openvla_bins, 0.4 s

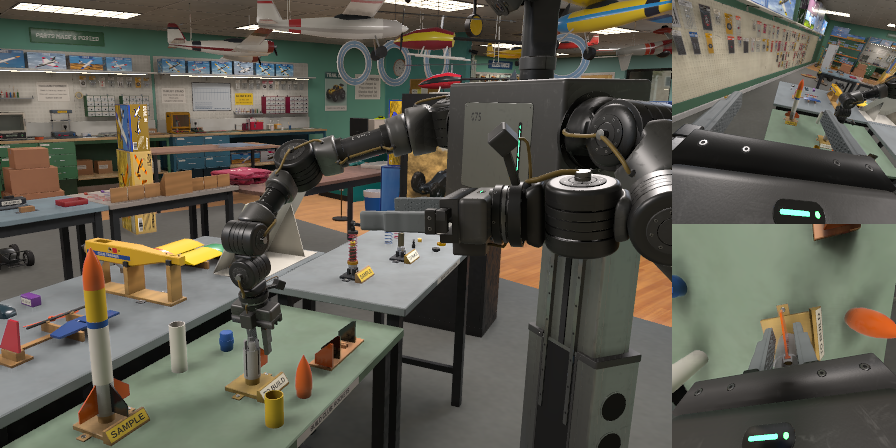R -180 296 1351, 7 93 37, 91 9 -41, 26. L 63 -13 663, -91 -2 41, 41 -16 90, 110. Base. Camera 668, 0 -98 -22

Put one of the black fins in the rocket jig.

136 83 126 128 144 131 61 128 128 128 128 128 128 255 128 128 128
